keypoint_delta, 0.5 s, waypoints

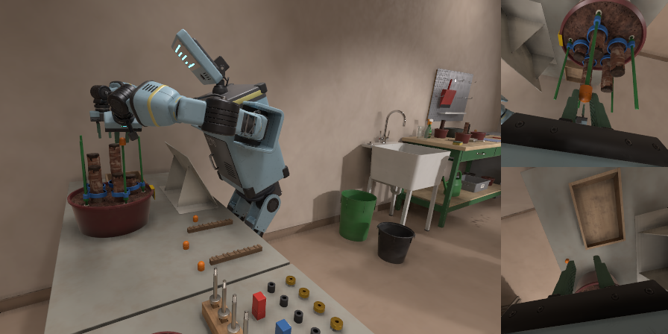R -717 229 1365, 0 100 0, 87 0 49, 34. L -452 173 978, -37 69 62, -87 -2 -49, 21. Base. Camera 1301, 1 25 97, 100 -4 0

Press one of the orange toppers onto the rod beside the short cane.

R499500500 L497508502480502487524502511
